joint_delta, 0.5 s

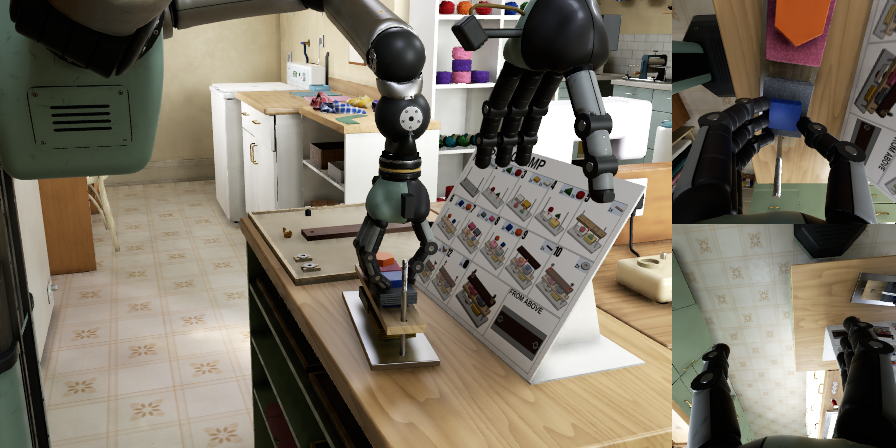R joints 150 56 -139 113 -83 29 46, 455 -372 342, 0 0 -100, 0 100 0, 126, tips 0 -75 145, 23 74 147, 0 74 147, -23 74 147. L joints 101 3 -114 98 -66 8 -2, 451 -34 115, -2 1 -100, 99 -11 -2, 31, tips 0 24 145, 23 -24 147, 0 -24 147, -23 -18 146. Torso joints 812. Base. Camera 96 -875 461, 29 91 -28, 95 -30 0

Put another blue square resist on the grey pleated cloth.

Rt500500500i500500500m500500500r500500500 L500500500501500500500502t500501500i500499500m500499500r500499500 B500500500
